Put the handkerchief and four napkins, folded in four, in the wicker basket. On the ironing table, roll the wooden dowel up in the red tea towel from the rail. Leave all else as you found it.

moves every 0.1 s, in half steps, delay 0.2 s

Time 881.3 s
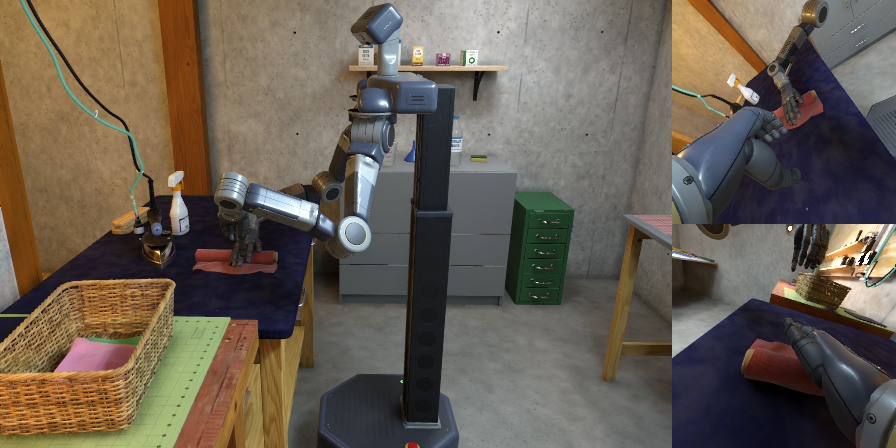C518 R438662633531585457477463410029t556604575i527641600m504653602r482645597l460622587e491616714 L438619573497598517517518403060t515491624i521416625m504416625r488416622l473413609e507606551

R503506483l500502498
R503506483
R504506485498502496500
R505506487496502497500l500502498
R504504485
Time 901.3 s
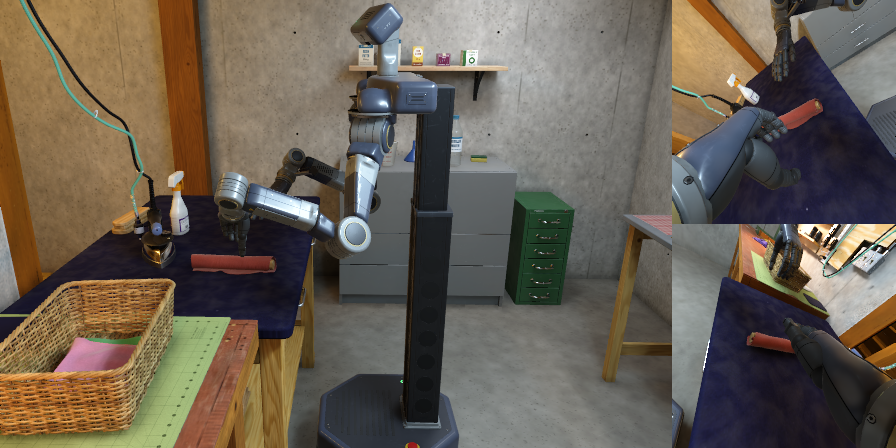C518 R450632659496597477450478416029t556604575i527641600m504653602r482645597l460623585e527626708 L438619573497598517517518403060t515491624i521416625m504416625r488416622l473413609e507606551

hold
hold
hold
hold
hold
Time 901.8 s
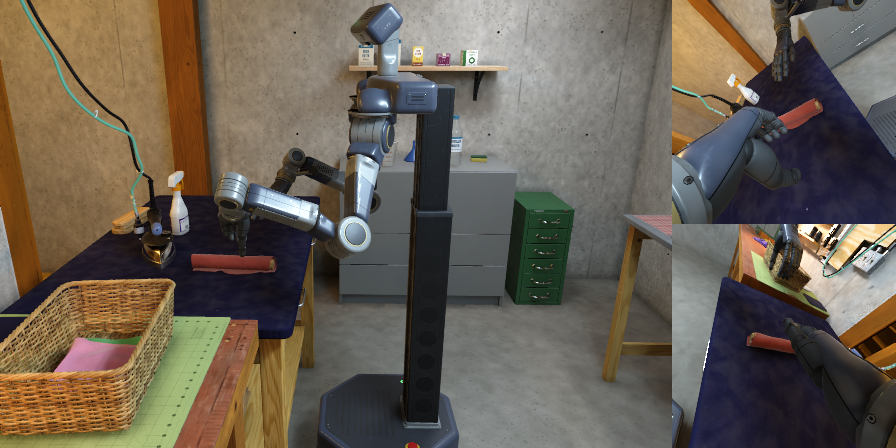C518 R450632659496597477450478416029t556604575i527641600m504653602r482645597l460623585e527626708 L438619573497598517517518403060t515491624i521416625m504416625r488416622l473413609e507606551

hold
hold
hold
hold
hold
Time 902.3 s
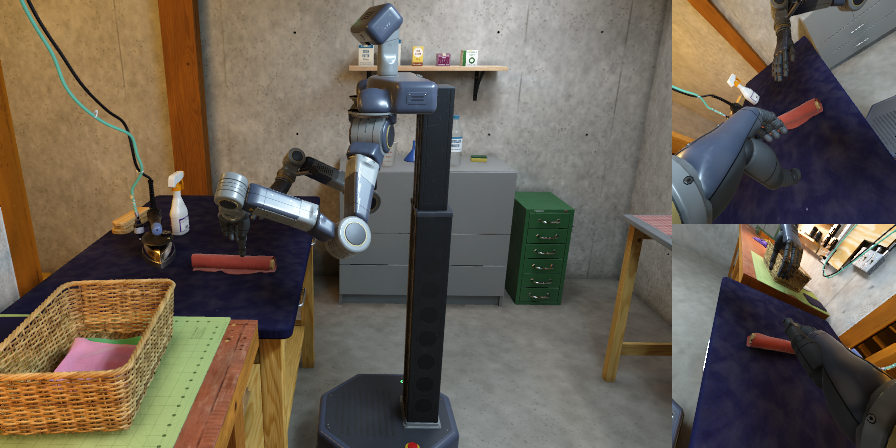C518 R450632659496597477450478416029t556604575i527641600m504653602r482645597l460623585e527626708 L438619573497598517517518403060t515491624i521416625m504416625r488416622l473413609e507606551

hold
hold
hold
hold
hold
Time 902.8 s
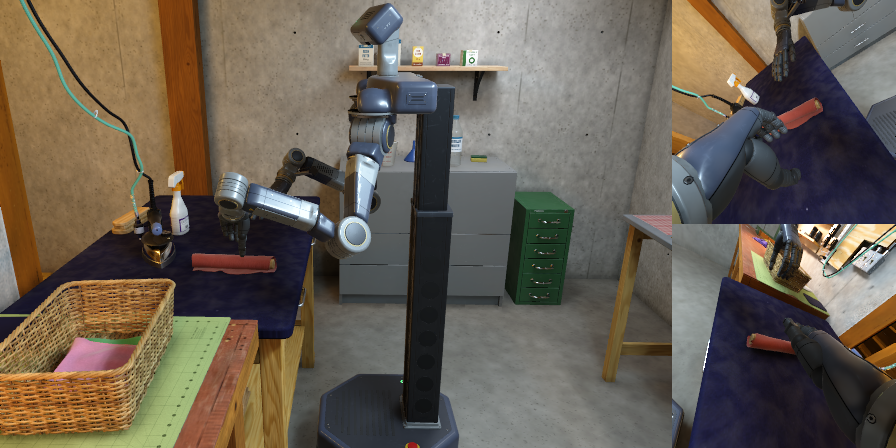C518 R450632659496597477450478416029t556604575i527641600m504653602r482645597l460623585e527626708 L438619573497598517517518403060t515491624i521416625m504416625r488416622l473413609e507606551

hold
hold
hold
hold
hold
